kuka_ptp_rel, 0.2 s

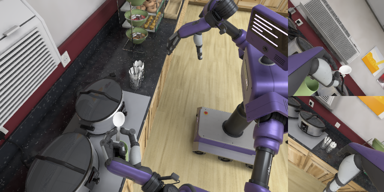R joints 132 0 -62 87 76 -116 81, 654 112 245, 0 0 -100, 100 0 0, 168, tips 26 -19 216, 37 182 218, 7 183 219, -22 184 213, -49 181 180. L joints 39 74 5 83 140 -34 27, 863 746 255, 48 -87 10, -86 -49 -17, 0, tips 29 -63 196, 31 -99 198, 11 -78 110, -18 -75 98, -39 -74 89. Torso joints 172. Camera 660 1050 925, 17 -60 -78, -96 -28 1

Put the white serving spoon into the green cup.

L: PTP_REL {A1 -2.30, A2 -0.69, A3 2.16, A4 -0.01, A5 0.14, A6 -0.48, A7 -0.94}
L: GRIP(0.1)
